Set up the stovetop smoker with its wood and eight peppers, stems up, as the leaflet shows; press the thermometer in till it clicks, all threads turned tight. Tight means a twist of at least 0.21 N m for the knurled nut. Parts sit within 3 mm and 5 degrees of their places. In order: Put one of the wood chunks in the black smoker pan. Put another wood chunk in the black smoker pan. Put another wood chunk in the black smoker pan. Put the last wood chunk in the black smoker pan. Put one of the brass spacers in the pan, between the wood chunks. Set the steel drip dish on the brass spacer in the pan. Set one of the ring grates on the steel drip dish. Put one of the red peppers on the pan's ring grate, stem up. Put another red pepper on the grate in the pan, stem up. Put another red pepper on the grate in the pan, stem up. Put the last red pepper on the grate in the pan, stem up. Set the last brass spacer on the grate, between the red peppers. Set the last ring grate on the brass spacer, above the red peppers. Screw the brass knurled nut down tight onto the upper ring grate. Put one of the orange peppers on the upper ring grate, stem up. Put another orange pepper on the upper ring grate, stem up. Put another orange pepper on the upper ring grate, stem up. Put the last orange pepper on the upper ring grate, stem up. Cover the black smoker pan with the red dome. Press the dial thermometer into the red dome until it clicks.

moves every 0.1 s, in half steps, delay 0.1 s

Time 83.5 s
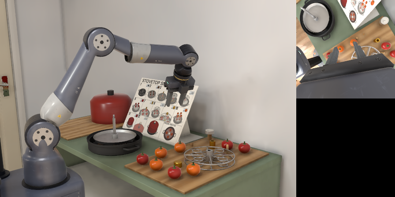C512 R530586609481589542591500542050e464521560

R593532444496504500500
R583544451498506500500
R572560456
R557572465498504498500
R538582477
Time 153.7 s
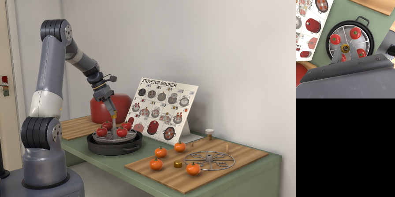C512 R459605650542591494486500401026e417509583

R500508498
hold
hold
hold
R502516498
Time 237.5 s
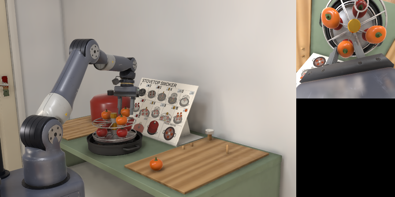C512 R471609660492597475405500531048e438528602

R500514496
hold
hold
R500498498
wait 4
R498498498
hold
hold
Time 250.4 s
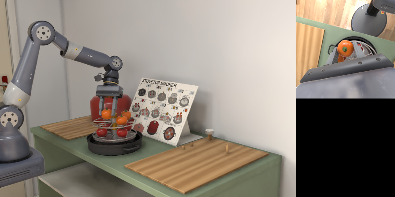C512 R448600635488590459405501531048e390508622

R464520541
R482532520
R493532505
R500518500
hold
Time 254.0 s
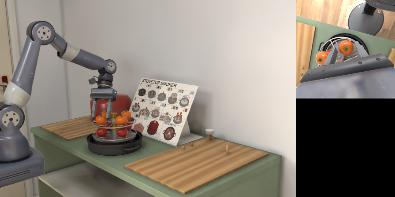C512 R444602641488591459404500529059e388508625

R497432580496456502500
R496448606496442502500
R495466618496434500500
R495480624494432497500
R497490626494432497500
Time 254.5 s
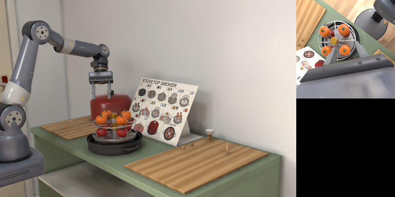C512 R443587670512589455403500475059e384510635

R496494628496428498500
R497496624496430498500
R496498628496430496500
R498498628498430496500
R499496626498428496500
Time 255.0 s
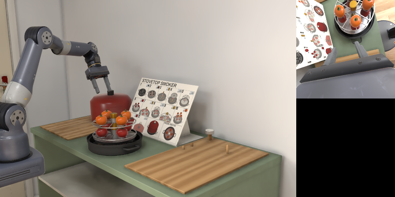C512 R443586702538586467434500425059e381516651

R499496624498428496500
R499498626501430494500
R499496626501428494500
R499496626501428494500
R499496626503430494500
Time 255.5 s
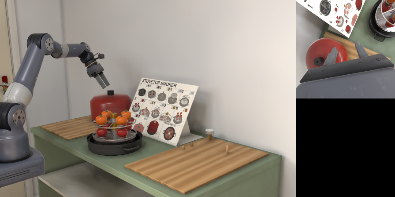C512 R442586737554584496495499400059e379525662

R499498620503432494500
R500502610503436494500
R500514584504450496500
R503524560504464498500
R503528530502480500500
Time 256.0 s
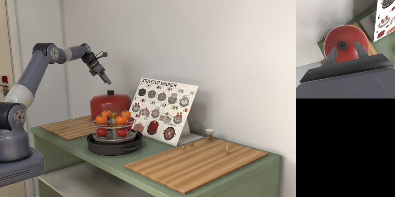C512 R441588766550582527548499412059e382535671

R503528510
R500516500
hold
R500498496
hold
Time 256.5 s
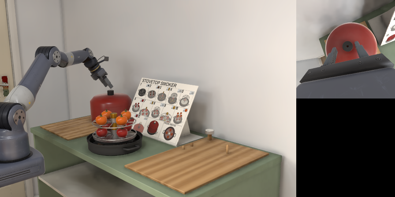C512 R441593769549582530553500415059e382537672

hold
hold
hold
R500496496
R501496494
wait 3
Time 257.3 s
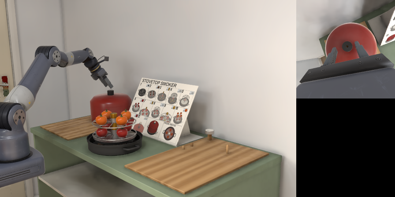C512 R442593768549582530553500415059e383537672

R508506497
R514516495
R512530495
R506534497502500498500
R502528496
R498520496
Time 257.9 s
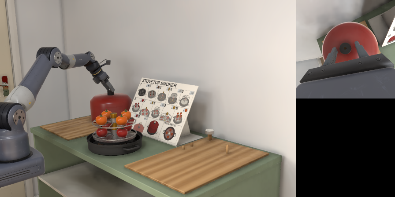C512 R444600768549582530553500415059e384538673

hold
R500502498
hold
R500498496500500500465
hold
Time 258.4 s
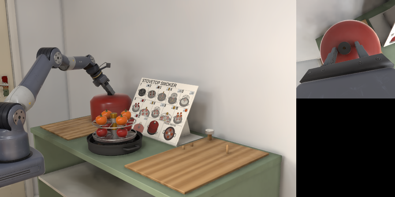C512 R444602768549582530553500415059e384539673

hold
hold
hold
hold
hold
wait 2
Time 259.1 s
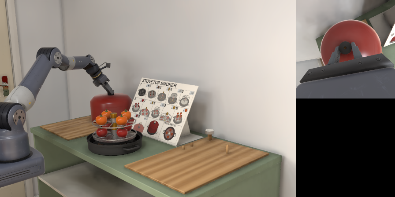C512 R444602768549582530553500415037e384538673

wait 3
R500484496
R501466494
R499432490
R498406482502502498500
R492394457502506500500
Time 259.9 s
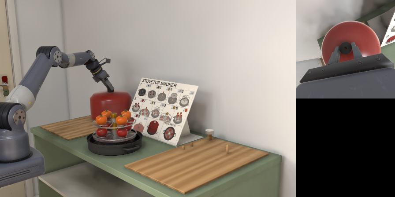C512 R444587765550581530552500414037e383535670

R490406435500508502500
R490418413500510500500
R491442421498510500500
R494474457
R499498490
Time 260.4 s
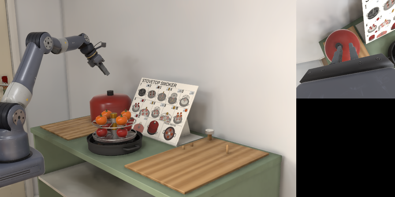C512 R441572750551582526546500411024e378520656

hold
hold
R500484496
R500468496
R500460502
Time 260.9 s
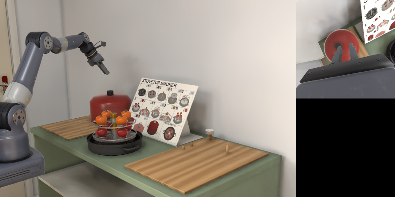C512 R442569750551582526546500411024e378520657

R499468510502498500515
R498502526502496500500
R500538540500494500527
R499568550500492500500
R499582550500492500517
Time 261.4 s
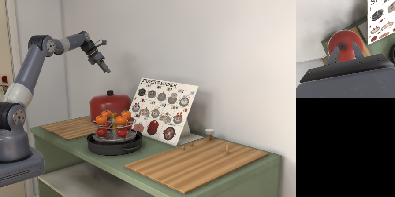C512 R441576760549582529550500414056e380526663

R500586544500494500500
R501580532500494500500
R501558516
R500536502
R498514496
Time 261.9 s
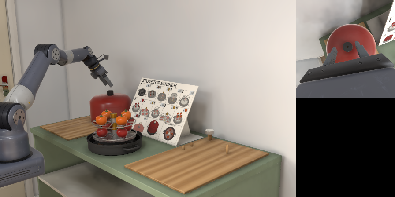C512 R441592766548582530553500415060e382534670

hold
R500498498
hold
hold
hold
R508506497502500498500
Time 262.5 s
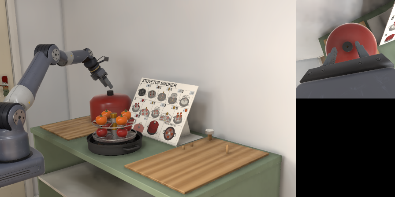C512 R441593767548582530553500415060e382534670

R514518497
R512532497
R504536496
R500530496
R500520498
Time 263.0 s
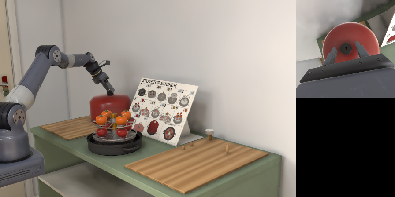C512 R444600767549582531553500415060e384536671

R500510498
hold
hold
R498496496500500500464
hold
